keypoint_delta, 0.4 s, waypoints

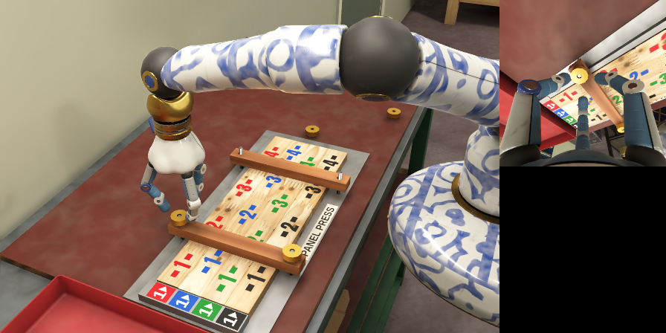R -136 622 767, 0 100 0, 100 0 -2, 44, tips 0 -30 147, 26 14 146, -25 15 147. Base. Camera 722, -2 58 81, 100 3 0

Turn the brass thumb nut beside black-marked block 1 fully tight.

R548499475515500452487499549t500500500i500500500m500500500 B500500500
